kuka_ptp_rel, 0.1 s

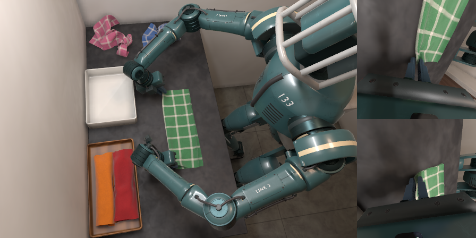R joints 68 36 -84 75 94 -103 129, 426 -227 24, -52 -1 -85, -85 0 52, 9. L joints 78 20 -100 69 -73 93 -41, 428 103 24, -51 0 -86, -86 0 51, 9. Torso joints 325. Camera 511 372 1063, -12 -40 -91, -99 15 6

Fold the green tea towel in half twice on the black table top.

R: GRIP(17.9)
L: PTP_REL {A1 -0.02, A2 -0.07, A3 -0.01, A4 -0.02, A5 -0.01, A6 -0.03, A7 0.07}
L: GRIP(18.0)
